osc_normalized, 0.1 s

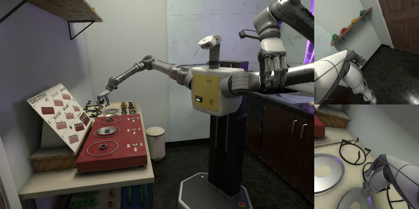R 551 -736 71, 0 0 -100, 99 -13 0, 8, tips 17 33 122, 19 68 124, 7 47 80, -11 44 71. L 343 479 407, 0 0 -100, -71 -70 0, 104, tips 9 10 133, 25 -112 135, 6 -113 135, -11 -113 131. Base. Camera 1014 830 535, -52 -81 -28, -84 55 -4

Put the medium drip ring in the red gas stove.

[-0.017, -0.045, -0.046, 0.000, 0.000, 0.000, 0.84, 0.000, 0.000, 0.000, 0.000, 0.000, 0.000, 0.000, 0.000, 0.000, 0.000, 0.000, 0.000, 0.000, 0.000, 0.000, 0.000, 0.000, 0.000, -1.00, 0.000, 0.000, 0.000, 0.000, 0.000, 0.000, 0.000, 0.000, 0.000, 0.000, 0.000, 0.000, 0.000, 0.000, 0.000]
